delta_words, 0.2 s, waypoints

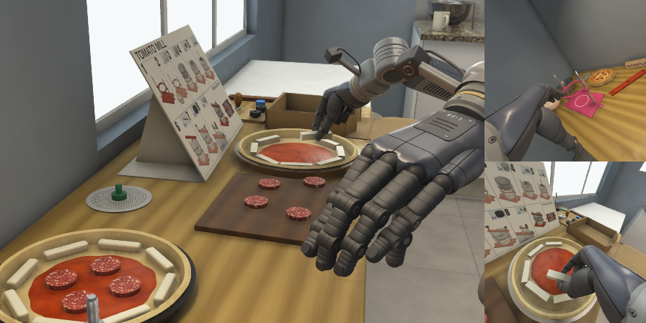R 169 377 1208, -42 91 0, -13 -6 99, 3, tips 15 33 125, 16 60 126, 6 44 72, -9 40 64, -22 39 58. L 102 237 431, -37 91 -17, 69 39 61, 96, tips 15 12 123, 21 -106 124, 4 -106 125, -13 -107 122, -28 -104 102. Base. Camera 1322, 1 35 94, 100 -2 0

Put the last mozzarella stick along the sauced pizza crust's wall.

R left 8 down 2 away 53 tipaway 1 cw 7 tipleft 1 close 3t500503499i500496499m500500500r500500500l500500500 L right 0 B500500500
